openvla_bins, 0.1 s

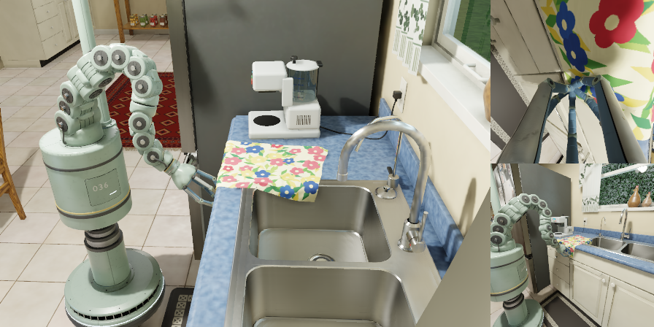R -92 136 1571, 76 59 28, 14 27 -95, 0, tips 0 -1 192, 9 -3 192, 4 5 193, -4 5 194, -6 -2 194. Camera 1707, -2 -87 -49

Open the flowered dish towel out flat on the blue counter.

124 128 128 129 126 131 97 128 128 128 128 128 128 128 128 128 128 128 128 128 128 128
